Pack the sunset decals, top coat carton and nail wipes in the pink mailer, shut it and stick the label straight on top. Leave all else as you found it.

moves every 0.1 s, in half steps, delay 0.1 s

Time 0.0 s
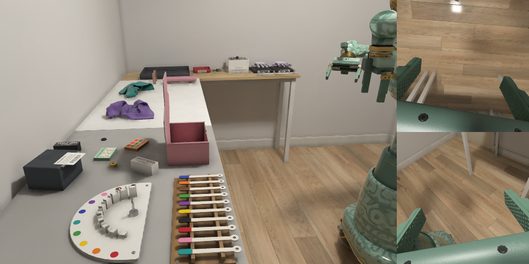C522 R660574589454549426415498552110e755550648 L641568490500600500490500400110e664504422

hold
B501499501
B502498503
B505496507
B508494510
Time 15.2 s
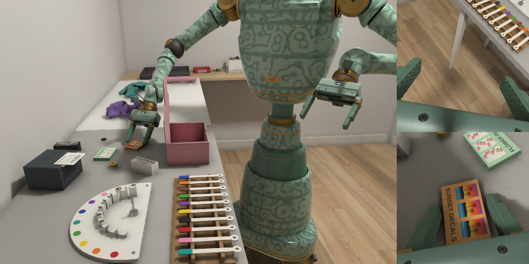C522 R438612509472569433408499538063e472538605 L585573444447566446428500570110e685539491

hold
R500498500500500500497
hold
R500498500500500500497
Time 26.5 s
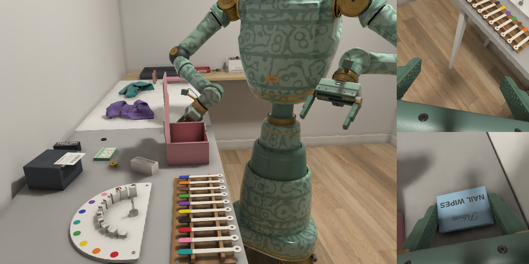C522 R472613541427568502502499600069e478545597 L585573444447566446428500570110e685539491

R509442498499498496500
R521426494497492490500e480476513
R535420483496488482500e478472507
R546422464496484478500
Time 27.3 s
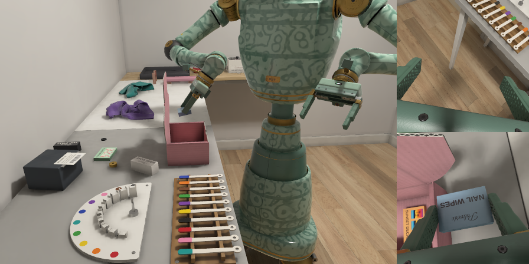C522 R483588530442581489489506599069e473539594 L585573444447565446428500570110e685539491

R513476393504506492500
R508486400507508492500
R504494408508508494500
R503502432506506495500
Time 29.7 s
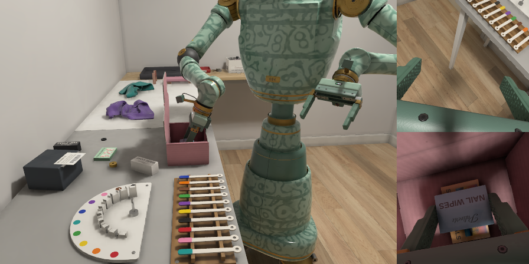C522 R485610498457590499496500600069e489545567 L585573444447565446428500570110e685539491

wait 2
R500498500
R497490500
R497478500
R496460501
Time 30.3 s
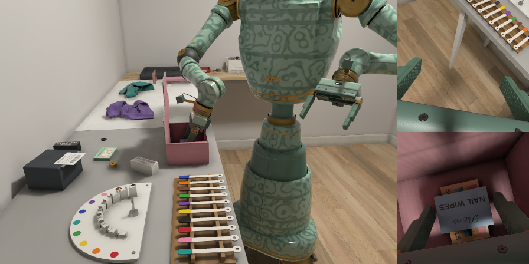C522 R485610498457590499496500600081e489545567 L585573444447566446428500570110e685539491

R493444501
R494430505
R495424514501502502500
R498430537502502503500
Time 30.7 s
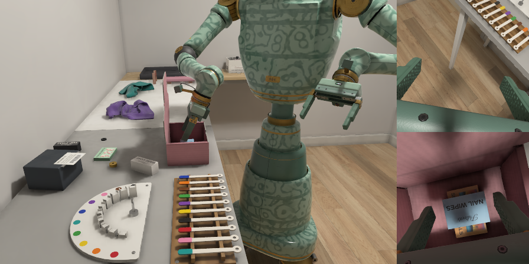C522 R484597498457590498496500600081e484541568 L585573444447565446428500570110e685539491

R502444562502502503497
R501468586502500503497
R497486601505500504500
R494498609
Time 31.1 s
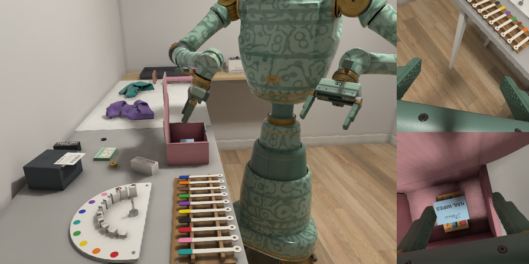C522 R484587509456590499496499600078e479540576 L585573444447565446428500570110e685539491

R486502609506500501497
R478506608508498501500
R467508604510496500497
R454510597510494500500
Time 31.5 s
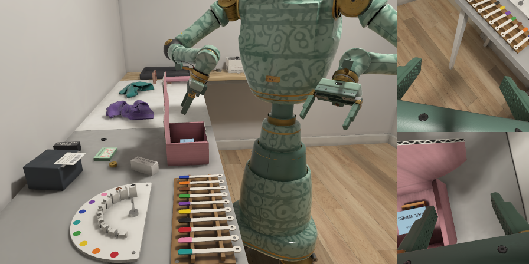C522 R482587531454589501495496600075e472537594 L585573444447565446428500570110e685539491

R442512588509494498497
R429512575508494501500
R420510563508492501497
R408510548505492504500
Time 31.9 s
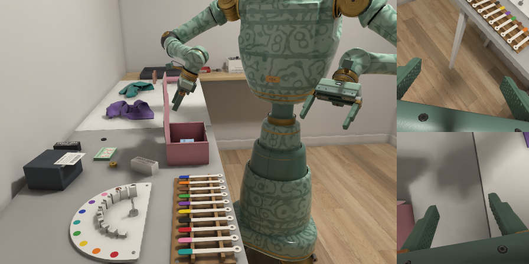C522 R470589549454589505491490599069e468529612 L585573444447565446428500570110e685539491

R400508535502492506497
R396508523501494507500
R394506514500496510497
R392506508495498514500
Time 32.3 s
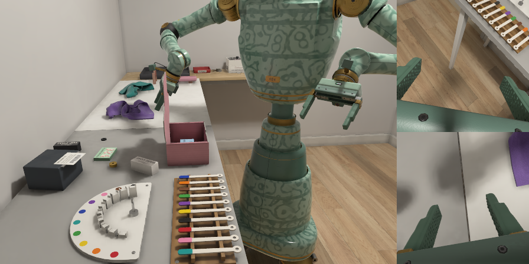C522 R450591557451587504486487598063e466521623 L585573444447565446428500570110e685539491

R392506505494500515497
R392504508491502517500
R393504510488504520500
R394504517487506523500
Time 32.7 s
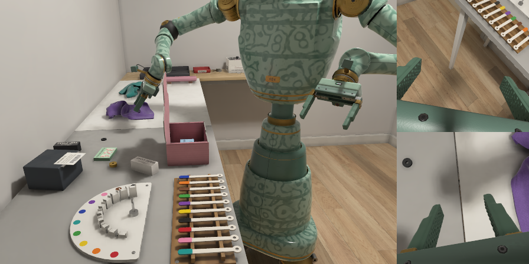C522 R428593559443582502487489599057e466519624 L585573444447565446428500570110e685539491

R397504524487508523500
R405504534488508520500
R415504538489508516500
R437504534491506512500
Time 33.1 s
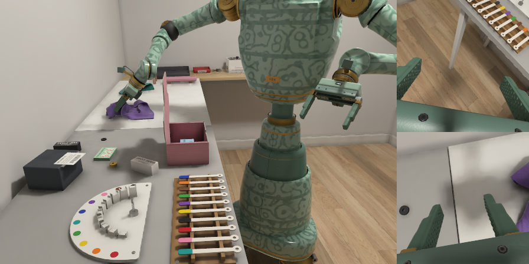C522 R406594564431572498493496600057e466519625 L585573444447566446428500570110e685539491

R461502525
R483502514498500504500
R494500505
hold
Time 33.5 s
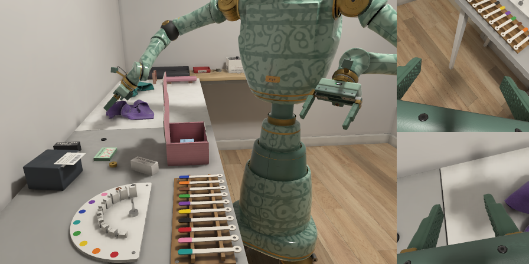C522 R396594570427568497496499600057e467519626 L585573444447566446428500570110e685539491

hold
hold
hold
R502500499
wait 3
B501500500
B504502500
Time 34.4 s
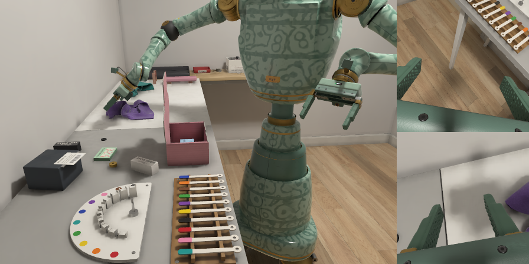C522 R396594570427568497496500600057e467519625 L585573444447566446428500570110e684539491

B507504500
B511507500
R502498499 B515509499
L502500499 B518511499
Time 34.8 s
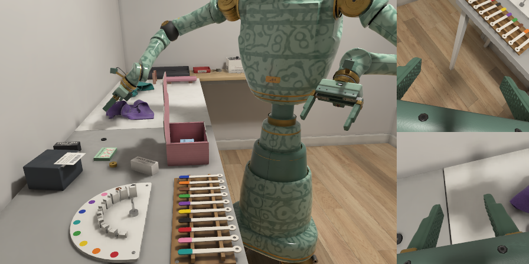C522 R396594567427568497496500600057e466519622 L585573442447565446428500570110e684539488

B521513499
B525515499
B528516499
B529517499
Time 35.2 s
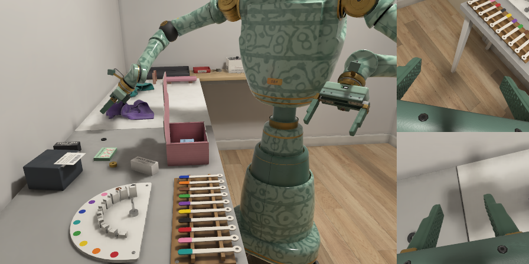C522 R396594557427568497496500600057e466519613 L584573432447565446429500570110e684538477

B531519499
B532520498
B534520498
B534520499
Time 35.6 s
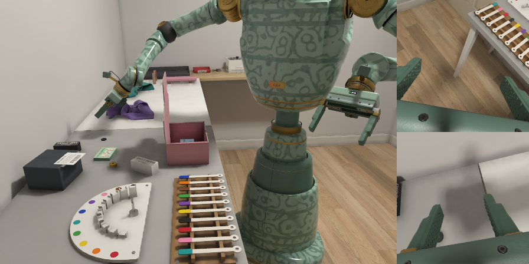C522 R395594543427568498496500600057e465519599 L583573417447565446429500570110e682538462

B534521499
B534521498
B533520498
B531519499
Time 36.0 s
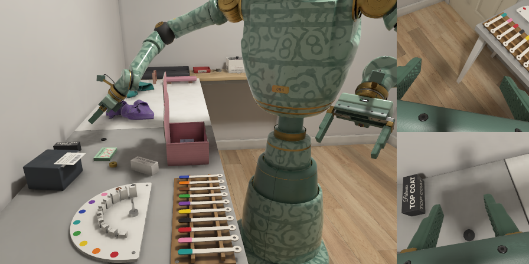C522 R393594526427568498497500600057e464519579 L581573398447565447429500571110e681538441

B530518499
B528516499
B525515499
B522513499
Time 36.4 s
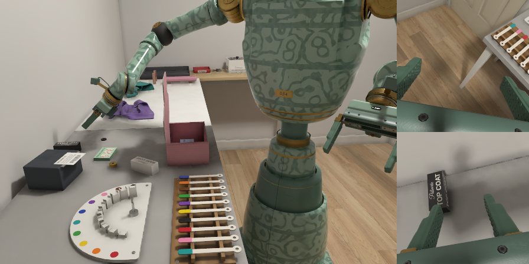C522 R392594512427568498497499600057e463519566 L580573384446566447429500571110e679538427

B519511499
B516509499
B512508500
B508505500
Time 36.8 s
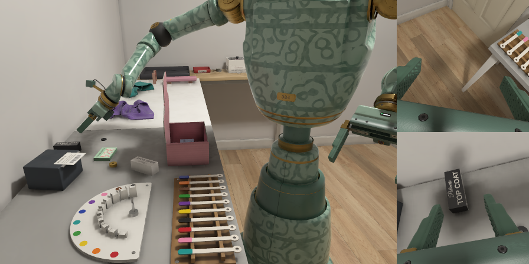C522 R392594504427568499497499600057e463519558 L578573375446566447430500571110e678538419

B504502500
hold
hold
hold
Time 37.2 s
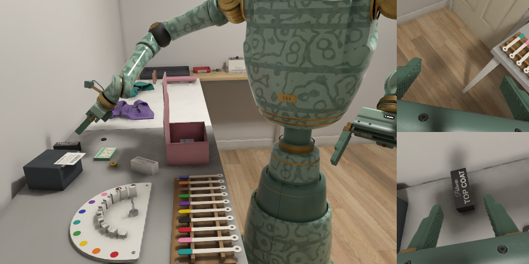C522 R391594502427568499497499600057e463519557 L578573373446566447430500571110e678538418

hold
R494510499 L487500500498506504500
R486524498 L471500502495512506500
R474542495500498500500 L451500502491520515500
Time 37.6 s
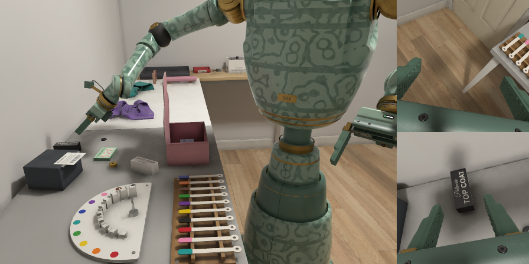C522 R391596502427568498497499600057e463521555 L577573374444564448432499573110e677539418

R464552493500498500497 L437502501489528519500
R461556492 L430502504492536519500
R462550494498498501497 L429502507493542513500
R468540497 L433502509497542502500
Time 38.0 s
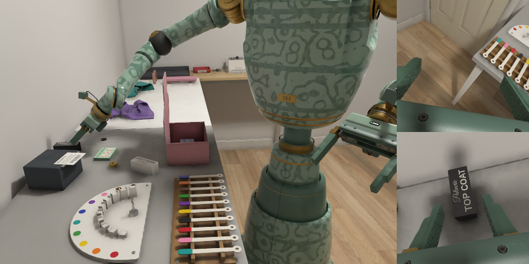C522 R384605501427568498497499600054e464527548 L565574374429555456445497584110e674541416

R472528499500500500497 L439502509501538492500
R477520500500500500500 L445500507504532479500e443472440
R484514499 L449502509505528471500e435480449
L459500509505520474500
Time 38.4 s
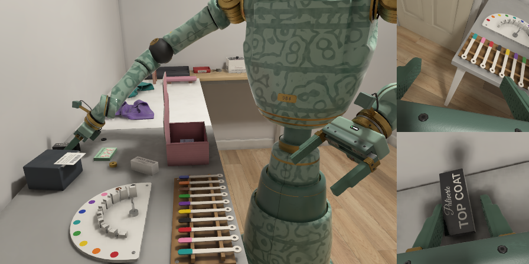C522 R378612500427568497496500600048e465533539 L552575375423559476469499595110e665535405

R498500501500500500497 L471498508502512483500
L486500505501506492500
R500498503500500500497 L497500502
hold
